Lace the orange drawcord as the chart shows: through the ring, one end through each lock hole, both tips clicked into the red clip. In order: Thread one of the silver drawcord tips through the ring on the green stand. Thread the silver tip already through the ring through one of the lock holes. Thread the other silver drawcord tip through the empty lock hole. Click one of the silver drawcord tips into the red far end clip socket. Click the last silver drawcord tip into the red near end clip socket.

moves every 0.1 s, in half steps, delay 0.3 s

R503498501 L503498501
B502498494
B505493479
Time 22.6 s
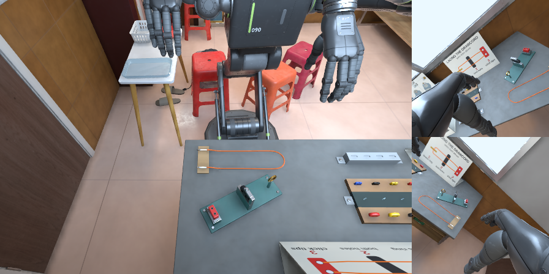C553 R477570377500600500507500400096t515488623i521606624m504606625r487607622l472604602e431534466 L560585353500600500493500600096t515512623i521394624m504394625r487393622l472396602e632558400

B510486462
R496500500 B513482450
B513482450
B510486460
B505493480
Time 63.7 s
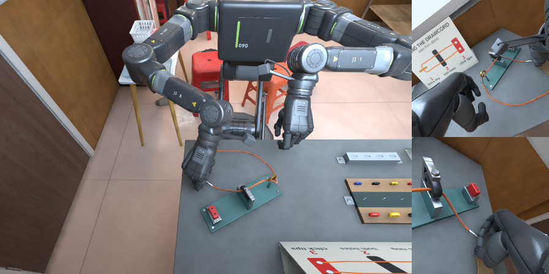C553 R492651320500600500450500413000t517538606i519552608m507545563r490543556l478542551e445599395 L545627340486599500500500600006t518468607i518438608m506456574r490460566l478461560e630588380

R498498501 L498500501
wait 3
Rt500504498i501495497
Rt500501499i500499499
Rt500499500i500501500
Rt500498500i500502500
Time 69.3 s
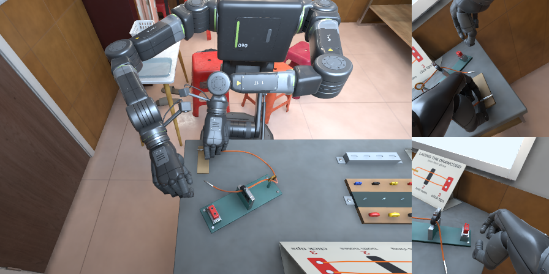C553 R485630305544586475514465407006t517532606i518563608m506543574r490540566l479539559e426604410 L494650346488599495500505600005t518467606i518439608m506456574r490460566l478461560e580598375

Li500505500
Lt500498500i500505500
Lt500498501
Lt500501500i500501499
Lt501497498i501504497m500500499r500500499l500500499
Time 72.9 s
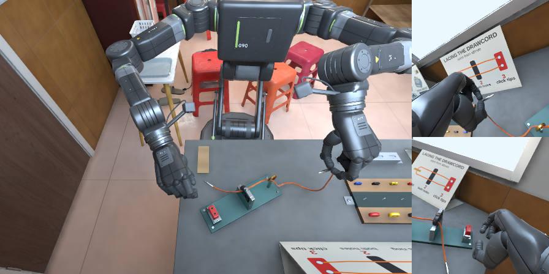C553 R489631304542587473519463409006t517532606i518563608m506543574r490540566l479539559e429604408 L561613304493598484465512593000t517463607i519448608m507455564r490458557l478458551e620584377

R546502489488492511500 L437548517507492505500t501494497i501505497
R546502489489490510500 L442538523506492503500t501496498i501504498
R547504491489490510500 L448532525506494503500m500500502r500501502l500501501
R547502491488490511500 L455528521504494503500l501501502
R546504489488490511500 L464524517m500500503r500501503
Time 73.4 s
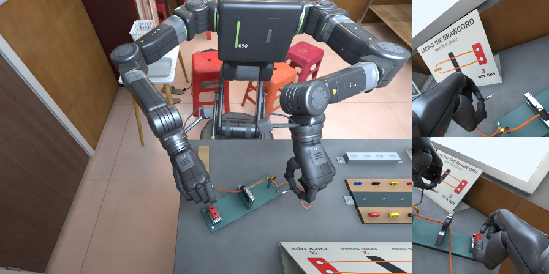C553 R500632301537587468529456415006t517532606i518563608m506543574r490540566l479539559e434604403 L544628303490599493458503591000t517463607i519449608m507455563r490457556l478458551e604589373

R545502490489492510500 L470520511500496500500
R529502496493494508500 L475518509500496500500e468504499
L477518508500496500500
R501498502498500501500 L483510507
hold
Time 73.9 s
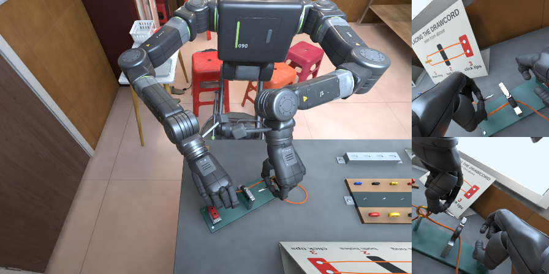C553 R509634298533587463539452421006t517532606i518563608m506543574r490540566l479539559e439605399 L535634307489599494455500589000t518463607i519448608m507455566r490458559l479459553e598592373

hold
hold
hold
R506498503 L498498501502496499500
R509500504 L495498498501492497500
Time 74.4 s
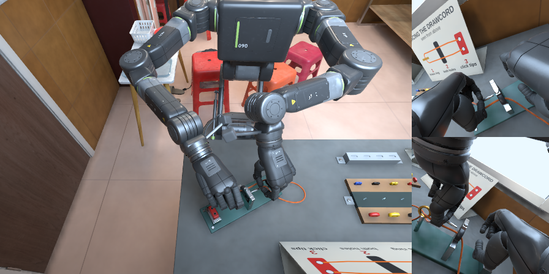C553 R511634297531587462541452423006t517532606i518563608m506543574r490540566l479539559e440605398 L531637307489599494453500588000t518463607i519448608m507455566r490458559l479459553e594593373

R513500504 L491498496
R513502504 L491498496
R514502506 L492498497
R514502506 L492496497
R513500504 L492496497
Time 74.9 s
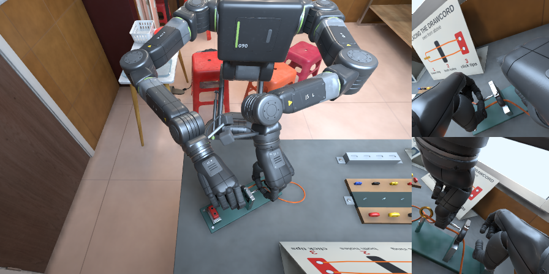C553 R512634298531587462541452422006t517532606i518563608m506543574r490540566l479539559e441606398 L530637307491599494450500587000t518463607i519448608m507455566r490458559l479459553e591593373

R513500504 L492496497
R513502507 L492498497
R513502507 L491498496
R513500507e505496497 L491498496
R513498507 L494496497
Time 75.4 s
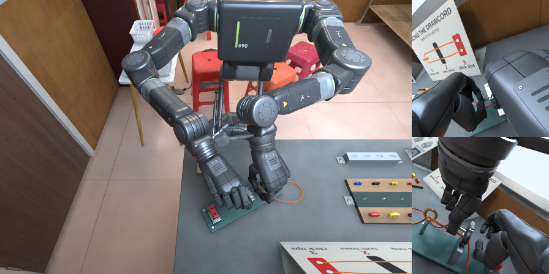C553 R515635298531587462541452422006t517532606i518563608m506543574r490540566l479539559e442606397 L528637306491599494450500587000t518463607i519448608m507455566r490458559l479459553e587592373

R513498507500500500500 L492496497
R513500507 L493498499
L496498500
R505498504
hold
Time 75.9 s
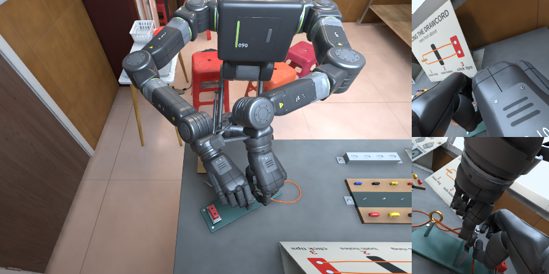C553 R517636299531587462541452422006t517532606i518563608m506543574r490540566l479539559e443606397 L525637304491599494450500587000t518463607i519448608m507455566r490458559l479459553e583592374

Rt501500500
hold
Rt501505500i501495500
hold
Ri501495500
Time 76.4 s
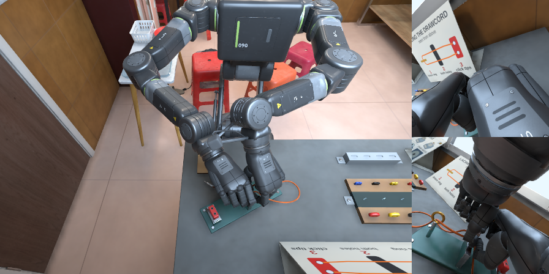C553 R518636300532587462541452422006t517532606i518563608m506543574r490540566l479539559e443607397 L525637304491599494450500587000t518463607i519448608m507455566r490458559l479459553e582592374

Ri500495500
Ri500495500
Rt500501500i500495500
Rt500502500i500495499
Rt500503500i501495499
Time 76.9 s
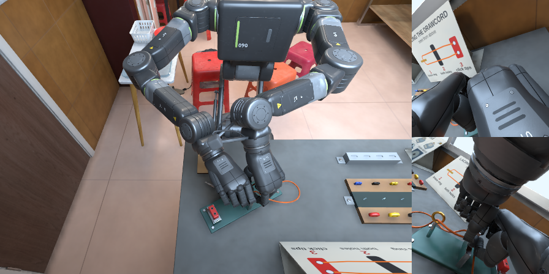C553 R518636300532587462541452422000t517537606i519556608m506544574r490540566l479539559e443607397 L525637304491599494450500587000t518463607i519448608m507455566r490458559l479459553e582592374

Rt500504500i501495498
Rt501501499i501498499
Rt501504498i501495497m500500498r500500499l500500499
Rt501507496i501493495m500500497r500500497l501500497
hold
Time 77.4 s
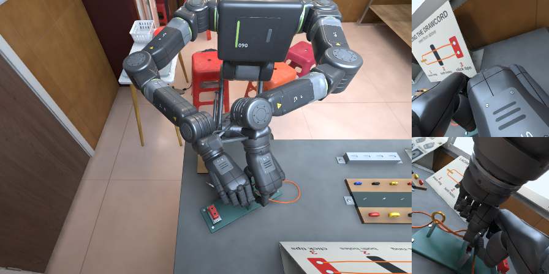C553 R518636300532587462541452422000t517538607i519552609m506544574r490540566l479539559e443607397 L525637304491599494450500587000t518463607i519448608m507455566r490458559l479459553e582592374

Rm500500497r500500497 Lt500496498i500503498m500501501l500500501
Rt501505497i501494496m500500497r500500497l501500497 Lt500498498i500500498m500501502r500500502
Rt501503498i501496497m500500497 Lt500502500i499494499m500500502r500500503l501501504
Rm500500497r500501497 Lt500505500i499490500m500502505r500500504l500501504
Rm500500497l500501499 Li499491500l500500503
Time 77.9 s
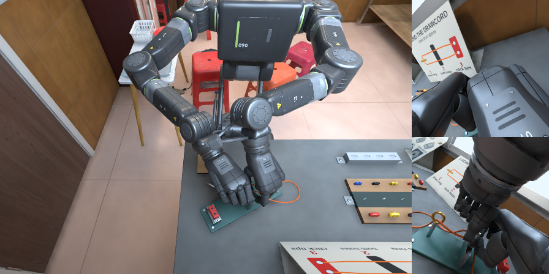C553 R518636300532587462541452422000t517538607i519552609m506544571r490540562l479539557e443607397 L525637304491599494450500587000t517463607i519448608m507456567r490458559l479459553e582592374

Ri501496498 Lm500501504r500500502l500500502
Lr500500502l500500502
Lm499498502
R500498500 L504494503r500501501
R488498495 L509482504r500501501l501501501
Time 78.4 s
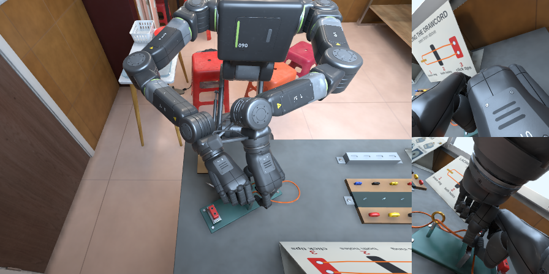C553 R518636300532587462541452422000t517537607i519552608m507544567r490541559l479540554e443607397 L524637304491599494450500587005t517468607i518438608m507458572r490458563l478460558e582592374

R474496489 L514468506m500500501
R460496489503508501500 L523458506497508499500r500501501
R456496494506514503500 L528456506495516498500
R460496505513524507500 L534462500492526497500
R462494513517532511500 L535470498489534497500
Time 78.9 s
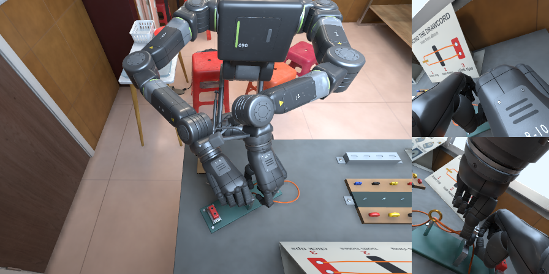C553 R516636298532587463541452422000t517537606i520551608m507544566r490541559l479540554e442606397 L526634304491599494450500587006t517468607i518438608m506456574r490459565l479461560e584591374

R463492519519536510500 L537474497488538495500e572490499
R463492519519538510500t500504498m500500501r500501500e496478497 L537474497487538496500e571490501
R462496522519538510500t501505498i501495497m500501500 L533476494487538496500e565494504
R461498520520538512500m500501499r500501499l500501499 L528480492487538496500
R459506521521536509500t501506497i501494496m500501498r500501498l500501498 L518482491485538497500
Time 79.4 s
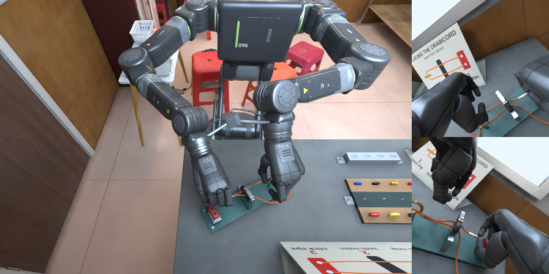C553 R505636299519592467526463411000t517537606i520551608m507544566r490541559l479540554e440604399 L533626304492599489471508595006t517468607i518438608m506457574r490460566l479461560e599588373

R458516524523536506500m500500497 L511488490483538498500
R455524526522536502500r500501498l500501498 L502490487484536499500
R452526525523536501500t501507497m500500498 L497490486482536500500
R452528525522536500500t501506497r499501498 L494490485482536500500
R454530524522536500500t500504498i499496497r499500500 L493492486482536500500
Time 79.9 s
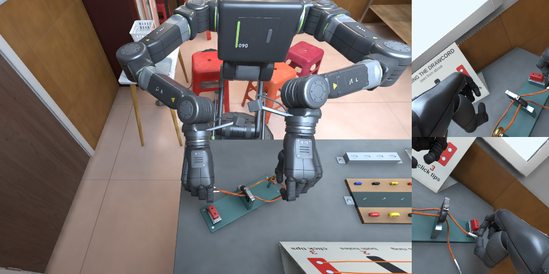C553 R493638306503598482495482402000t518538606i521551609m507545564r490542558l479541552e439599398 L538621301490597478506522597006t517468607i518438608m506457574r490460566l479461560e615589375

R464532521516528501500t500503498m500500502r500500501l500499501 L494494485482536500500e521510505
R476534515513518502500m500500503r500499502l501499502 L492494484482536500500e516508505
R489532508507510501500 L493492483482536500500e513508504
R497526504503504501500r500500502 L493492486483534502500e508510503
R499516503 L497496490488522502500
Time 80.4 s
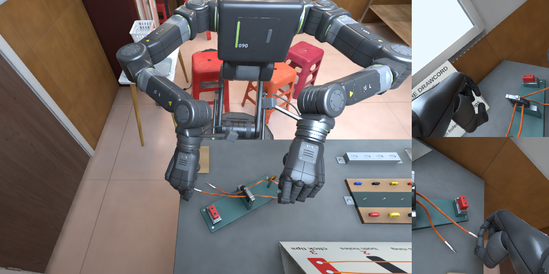C553 R482645311501600497469497405000t517538607i519552608m507545563r490542557l478542551e439600398 L536620297483594470532534588006t517468607i518438608m506457574r490460566l479461560e619591376

R501504502 L501496497
hold
hold
Rm500499501l500500501
hold
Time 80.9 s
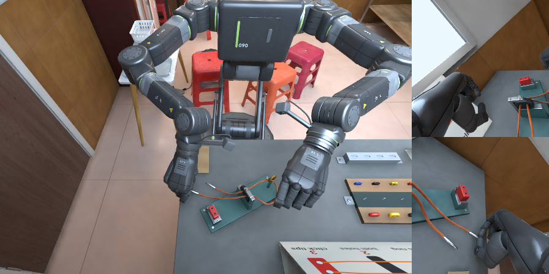C553 R481651312500600500465500406000t517537606i519551608m507545566r490542559l479541553e440602398 L535619293475590464550544574006t517468607i518438608m506457574r490460566l479461560e622592377

hold
hold
R500496500
hold
L499498503500502500500
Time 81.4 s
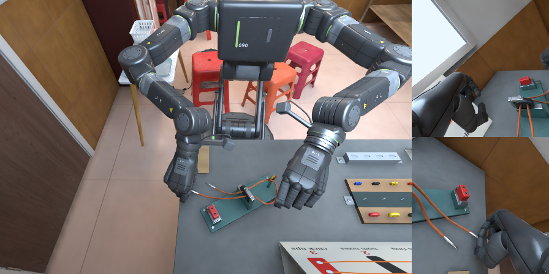C553 R481651312500600500465500406000t517537606i519551608m507544566r490542559l478541554e440602398 L535619293475590464550544575006t517468607i518438608m506457574r490460566l479461560e622592377

hold
hold
hold
Rt500502499i500498499
Rt499500500i500499500
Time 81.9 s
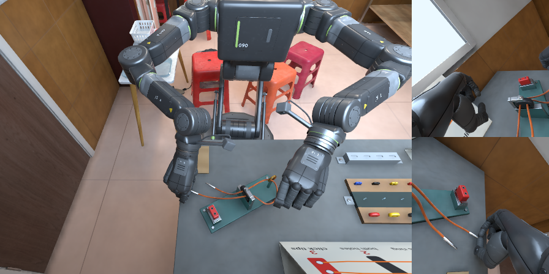C553 R481651312500600500465500406000t517537606i519551608m507544566r490542559l478541554e440602398 L535619293475590464551544574006t517468607i518438608m506457574r490460566l479461560e622592377

Rt500499500i500501500
Rt500498500i500502500
Rt501497500i500503500
Rt501493501i499509500m500500502r500500502l500500502
Rt500494500i499509500m500501504r500498503l501498503
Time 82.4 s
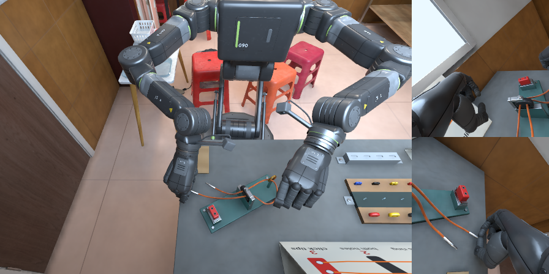C553 R481651312500600500465500406000t517537607i519551608m507544566r490542559l478541554e440602398 L535619293475590464551544574006t517468607i518438608m506457574r490460566l479461560e622592377

Rt500497500m500500506r500499504
Rt500501500m500500505r500498503l501499503
Rm500499504r500499503l500500502
R502490504t500501500r500500502
R504478503r500500502l500500501
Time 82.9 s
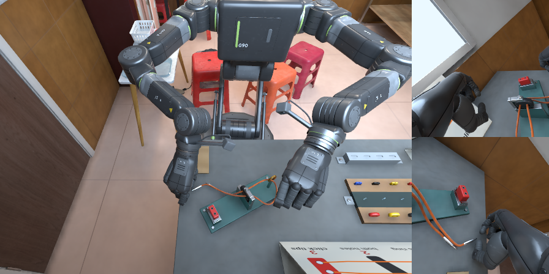C553 R481651312500600500465500406007t518530607i518561608m507544570r490541562l479539557e440602398 L535619293475590464551544574006t517468607i518438608m506457574r490460566l479461560e622592377

R513470504499500503500l500500501
R526474507497500506500
R539482509496500509500e521486484
R543486509496500509500
R537490506497500508500
